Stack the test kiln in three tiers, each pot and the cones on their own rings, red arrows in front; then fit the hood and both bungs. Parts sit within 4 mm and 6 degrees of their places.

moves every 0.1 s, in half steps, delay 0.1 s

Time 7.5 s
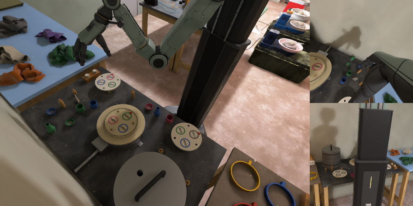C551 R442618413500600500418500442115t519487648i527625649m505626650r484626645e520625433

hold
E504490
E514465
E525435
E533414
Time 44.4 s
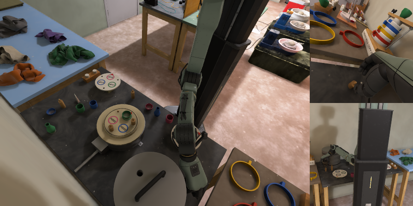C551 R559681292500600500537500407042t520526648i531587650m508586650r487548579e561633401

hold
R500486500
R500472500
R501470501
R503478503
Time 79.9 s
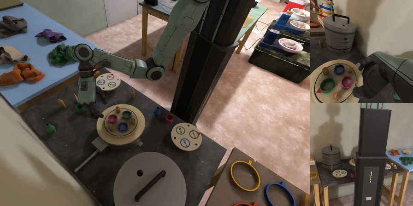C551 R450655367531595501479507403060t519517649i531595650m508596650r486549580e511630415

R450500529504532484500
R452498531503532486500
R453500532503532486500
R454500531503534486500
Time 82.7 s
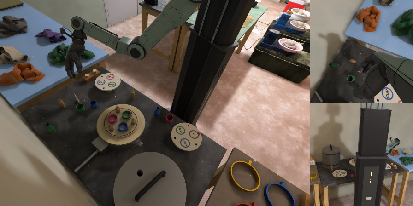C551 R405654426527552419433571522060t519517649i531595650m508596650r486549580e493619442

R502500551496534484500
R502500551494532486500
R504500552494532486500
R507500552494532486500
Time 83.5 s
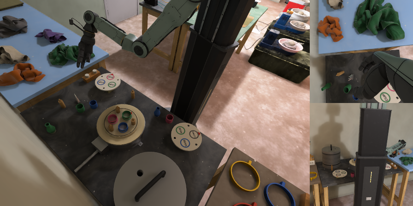C551 R405653449491542410468585543060t519517649i531595650m508596650r486549580e499620450

R511498554493532487500
R511498554493534487500
R512500552493532487500
R514500554493532487500
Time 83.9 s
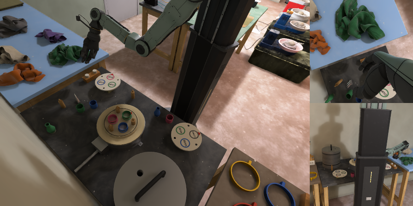C551 R407653462472539412488589544060t519517649i531595650m508596650r486549580e502621454

R515498555493534487500
R515498555493534487500
R515500552492532489500
R515500552492532489500
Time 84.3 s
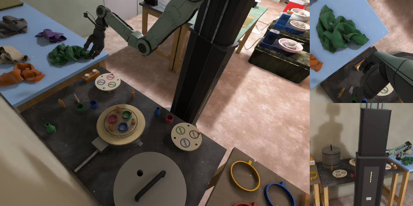C551 R409653475454538420508592538060t519517649i531595650m508596650r486549580e505621457

R514500551492530489500
R512500544493526490500
R507502524497516494500
hold
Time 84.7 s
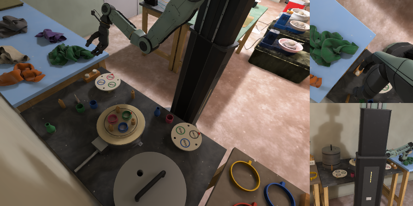C551 R412653485441537429522593530060t519517649i531595650m508596650r486549580e506621460

hold
R499500499500500500500
R500500500
R501508504499502499500
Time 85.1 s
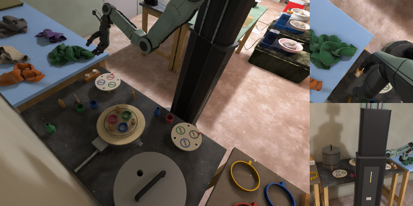C551 R411653485440537429523593529060t519517649i531595650m508596650r486549580e506621460

R504516507499506499500
R503512506
hold
R500500500
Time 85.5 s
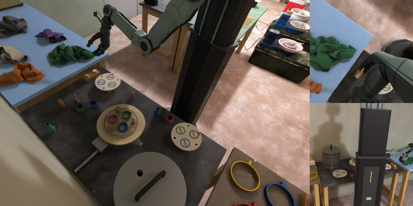C551 R412655487438537431524593528060t519517649i531595650m508596650r486549580e507621460

hold
B500500501
B500500504
B500500510
B500500517
B500500524
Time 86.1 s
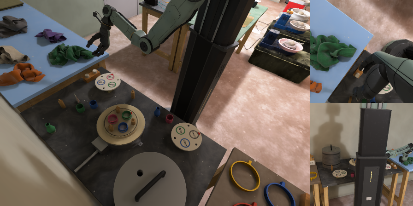C551 R411655484440537429524593529060t519517649i531595650m508596650r486549580e506621458

R500500497 B500500530
B500500536
B500500541
R499500498 B500500547
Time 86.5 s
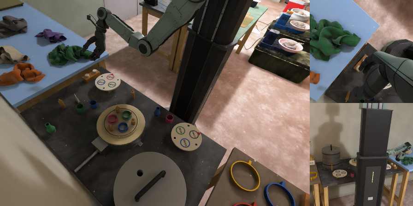C551 R407655468447537424521593531060t519517649i531595650m508596650r486549580e504621451

B500500551
B500500555
B500500559
B500500562
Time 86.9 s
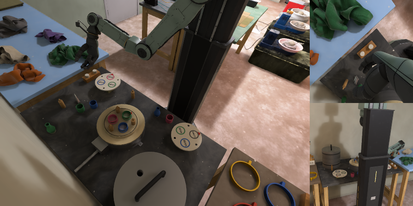C551 R403656441460537416516593534060t519517649i531595650m508596650r486549580e502621441

B500500564
B500500565
B501500566
R502498499 B501500567
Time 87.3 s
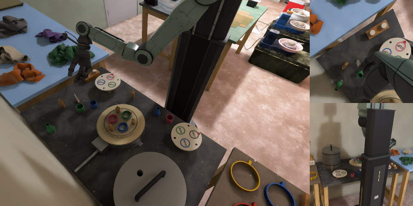C551 R405656409478537410508593536060t519517649i531595650m508596650r486549580e502621428

B500500566
B500500565
B500500562
R500500500 B500500560
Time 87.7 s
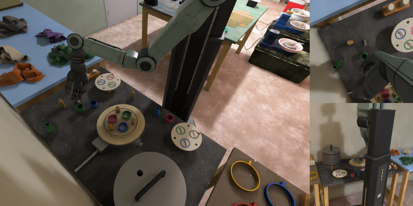C551 R414655376497537407501593537060t519517649i531595650m508596650r486549580e505621415

B500500556
B500500553
B500500548
R500500502 B501500543
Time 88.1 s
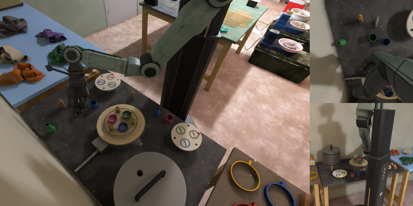C551 R427655351513537408494593537060t519517649i531595650m508596650r486549580e509621405

B501500538
B500500532
B500500525
R500498502 B500500519
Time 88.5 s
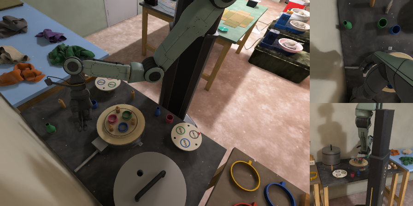C551 R437656336523537410490593536060t519517649i531595650m508596650r486549580e513621400

B500500512
R498500502 B500500505
B498500501
R500500502 B492500500
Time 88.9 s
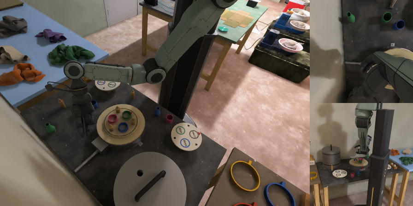C551 R440655333526537411489593536060t519517649i531595650m508596650r486549580e513621399

B486500499
B480500499
B474500499
B468500499
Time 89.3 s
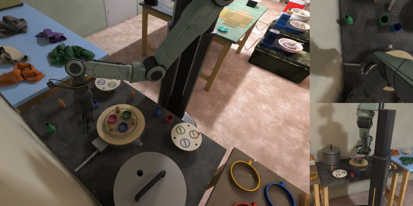C551 R440656339526537411489593536060t519517649i531595650m508596650r486549580e513621407

B462500498
B458500499
B453500499
B449500500
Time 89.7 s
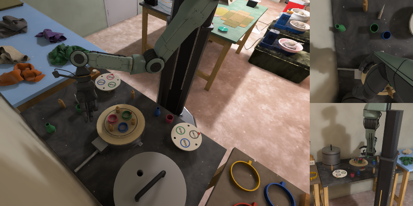C551 R438656357526537411489593536060t519517649i531595650m508596650r486549580e512621426

B446500500
B443500500
B440500500
B438500500
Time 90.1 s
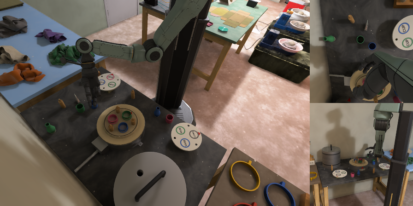C551 R437656382526537411489593536060t519517649i531595650m508596650r486549580e510621452

B438500500
B437500500
B437500500
B438500500
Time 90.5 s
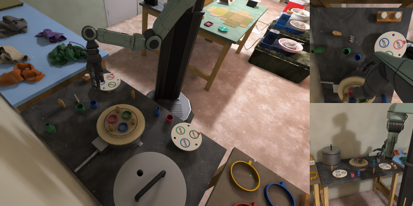C551 R436656410526537411489593536060t519517649i531595650m508596650r486549580e509621480

B439500500
B441500500
B444500501
B447500501
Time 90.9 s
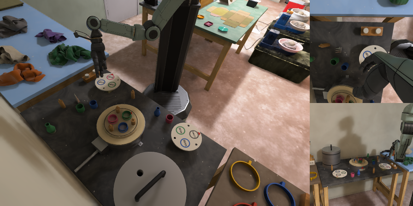C551 R434655437526537411489593536060t519517649i531595650m508596650r486549580e508621506

B451500500
B455500500
B460500500
B465500500
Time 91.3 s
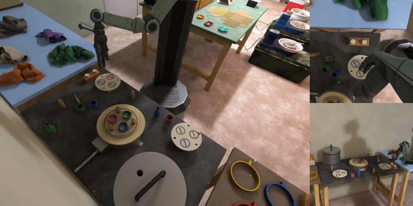C551 R433655459526537411489593536060t519517649i531595650m508596650r486549580e506621527

B470500500
B476500500
B482500500
B488500500
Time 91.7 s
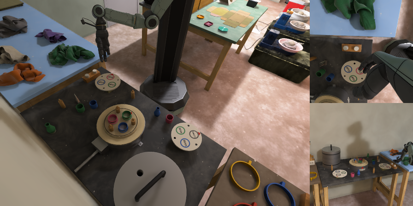C551 R432655471526537411489593536060t519517649i531595650m508596650r486549580e506621538

hold
hold
hold
hold
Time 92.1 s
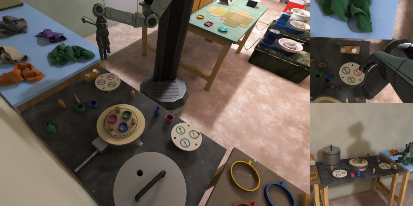C551 R432655473526537411489593536060t519517649i531595650m508596650r486549580e506621539

hold
R500486502t500501500i500499500m500499500
R500476500t500505500i500496500m500495500
R500482500t500508500i500492500m500492500
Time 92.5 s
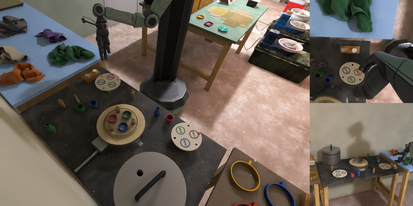C551 R432653473526537411489593536058t519517649i531594650m508595650r486549580e505621539

R502496500t500510500i500490500m500490500
R501520502t500511500i500489500m500489500
R501544502t500511500i500494500m500493500
R501568502500502500500t500504500i500494500m500494500
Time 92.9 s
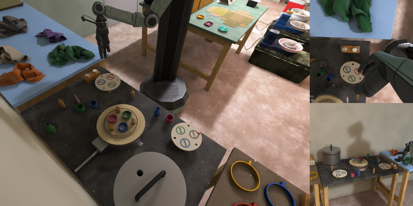C551 R432655473526537411489593536034t519529649i531582650m508582650r486549580e506621539

R501584502t500504500i500496500m500496500
R501592502t500502499i500498499m500498499
R501590502t500507498i499497499m500496498r500500497
R500580500t500500499i500499500m500499500r500499500
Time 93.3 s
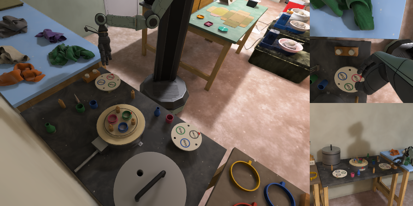C551 R433674474526537411489593535024t520535648i531577650m508577650r486549579e507622540

R500566498t500502500i500498500m500498500r500499500
R501546496t500504499i500497499m500497499r500501497
R503530495r500500496
R503514497t500498501i500502501m500502501r500500502
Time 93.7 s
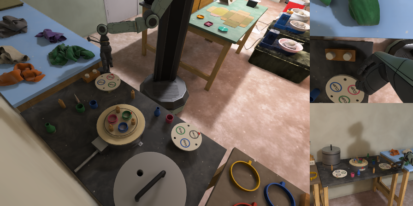C551 R433687473526537411489593535016t520539647i531574649m508574649r486549577e506621539

hold
R500500500
hold
Rt500499500
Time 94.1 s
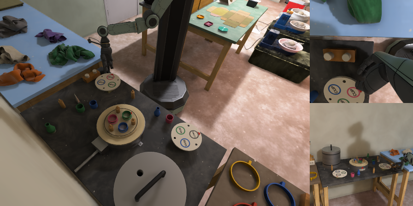C551 R433688473525537411489593536022t519536649i531577650m508576650r486548580e507621539

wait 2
R502500490
R505500481500502500500
R506500475
R508500475
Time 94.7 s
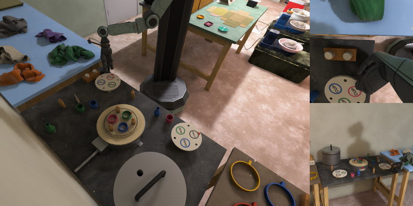C551 R434688470524537411490593536022t519535649i531577650m508576650r486548580e507621538

R508500477
R504502482t500501500i500498500m500498500
R502500490t500505500i500494500m500495500
R501500496m500495500
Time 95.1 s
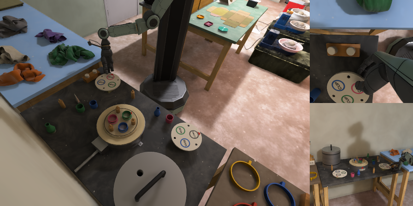C551 R435689465524538411490593536020t519536649i531575650m508575650r486548580e507621536

Rt500504500i500494500m500494500
Rt500504500i500494500m500494500
Rt500504500i500494500m500494500
Rt500504500i500493499m500494499
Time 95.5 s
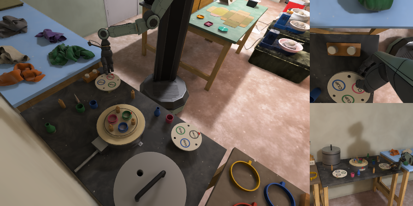C551 R435689465524537411490593536007t520542649i531568651m508568650r486548580e507621536

Rt500504499i499496499m499497499
Rt501514495i498493497m499494496r500500497
Rt503524491i497489495m499490494r500500496
Rt503525490i497487495m499488494
